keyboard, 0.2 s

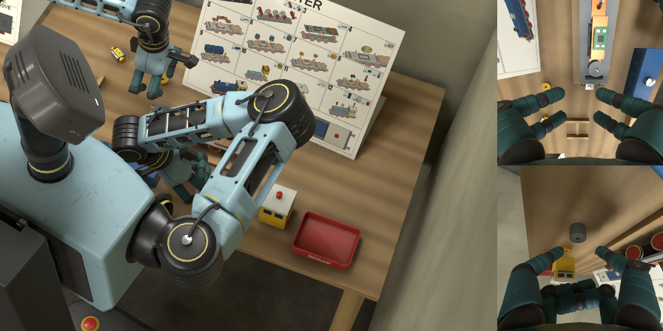R -4 1401 853, 63 77 8, -11 -2 99, 44, tips 19 -30 131, 19 30 131, -19 -19 81, -19 12 105. L -114 1347 1049, 0 100 0, -36 0 -93, 35, tips 18 26 110, 19 -26 110, -19 -26 110, -19 26 110. Base. Camera 1459, 5 84 54, 100 -6 0

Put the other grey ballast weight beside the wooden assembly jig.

R> d2 r2 s1 i2 e4 j7
